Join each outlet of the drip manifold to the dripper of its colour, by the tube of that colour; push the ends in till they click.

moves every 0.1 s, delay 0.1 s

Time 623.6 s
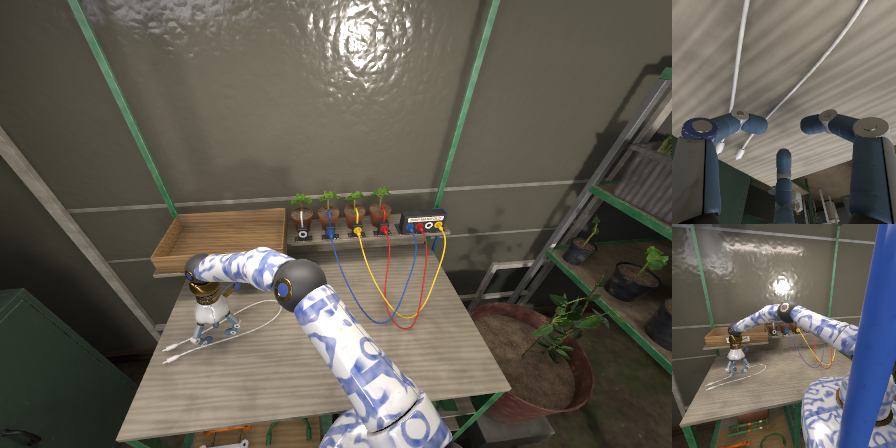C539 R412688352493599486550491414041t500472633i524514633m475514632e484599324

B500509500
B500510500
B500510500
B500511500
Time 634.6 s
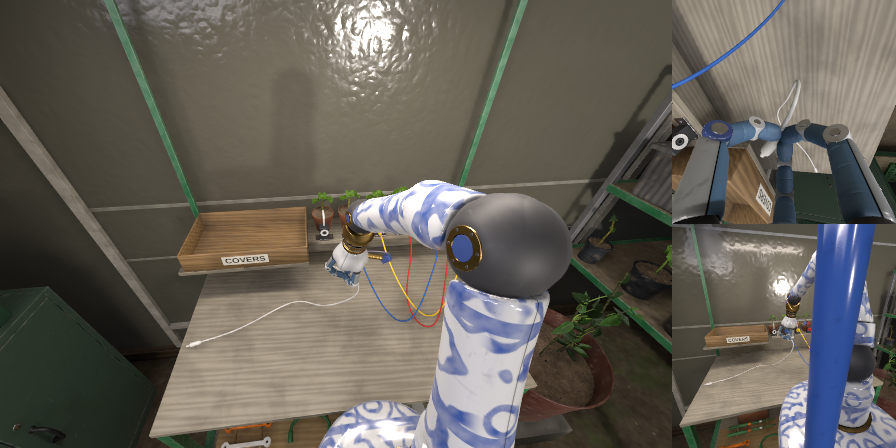C539 R512646373488597520437508422000t500488632i503502633m493505632e539544292

R554497518503520498500t500521482i472483466m524485471
R555498518503520498500t500522481i471483464m525484470
R554499518503519498500t500521483i473484468m523486473
R554500519503519497500t500522481i471483464m525485470
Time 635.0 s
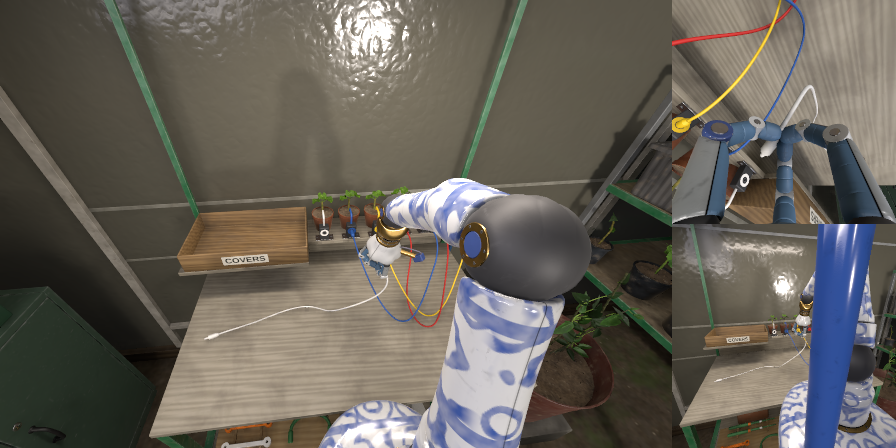C539 R536645380497596527417513446000t500488632i503502633m493505632e543545293

R554500519503518497500
R554501519502517497500
R556502520502517497500
R555503521502516497500
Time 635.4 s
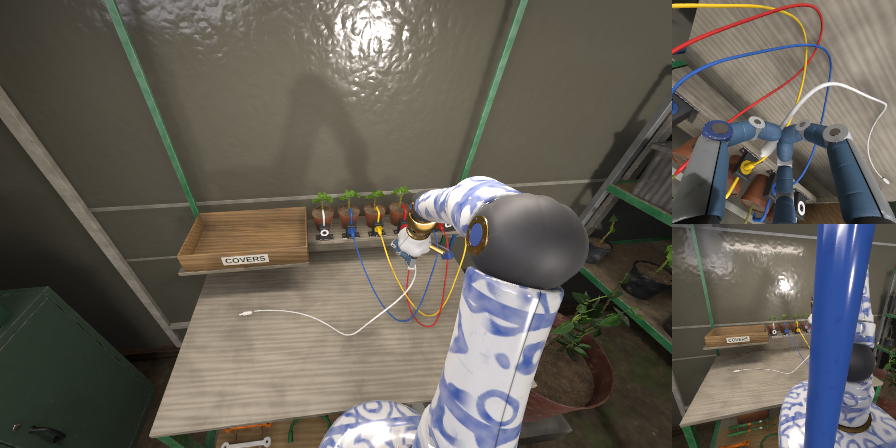C539 R561645389508595529406517470000t500488632i503502633m493505632e548549300

R554504522502514497500
R554505524502511498500
R553507525501507498500
R551509525
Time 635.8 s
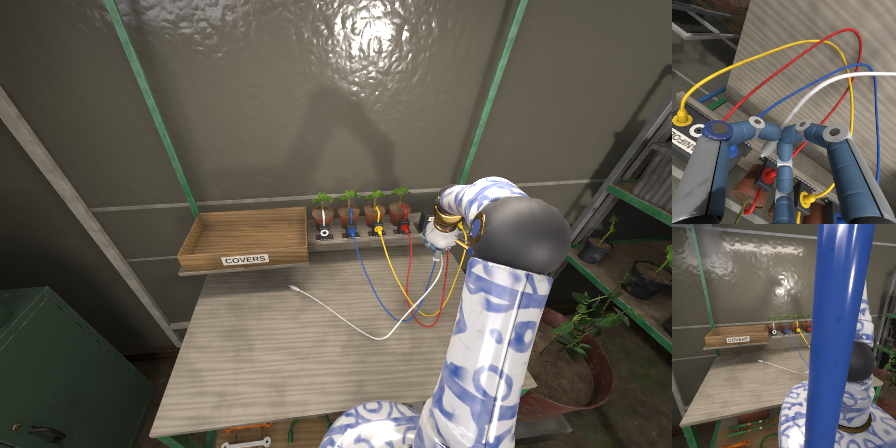C539 R586647398516595528403520489000t500488632i503502633m493505632e557558310

R545511525501501499500
R535513524
R524513521
R512511516
